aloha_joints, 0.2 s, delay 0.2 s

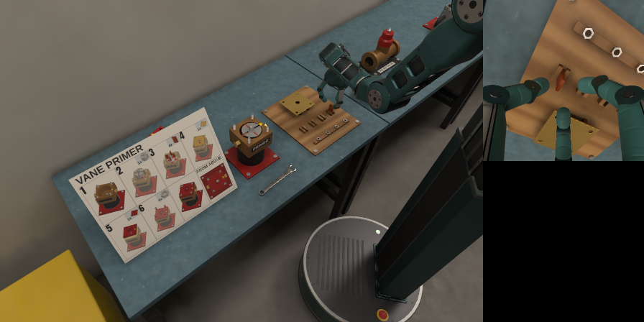R joints 55 16 73 -39 -80 -101, 260 -373 70, 0 0 -100, 64 77 0, 40, tips 0 -28 153, 25 14 153, -24 14 152. Torso joints 831. Base. Camera 395 659 950, 14 -60 -78, -98 -19 -2
[0.956, 0.287, 1.266, -0.682, -1.394, -1.761, 0.27, 0.000, -0.028, 0.153, 0.025, 0.014, 0.153, -0.024, 0.014, 0.152, 0.831, 0.000, 0.000, 0.000]

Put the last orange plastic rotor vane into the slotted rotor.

[0.954, 0.296, 1.194, -0.692, -1.344, -1.718, 0.20, 0.000, -0.023, 0.153, 0.020, 0.011, 0.153, -0.020, 0.012, 0.152, 0.831, 0.000, 0.000, 0.000]
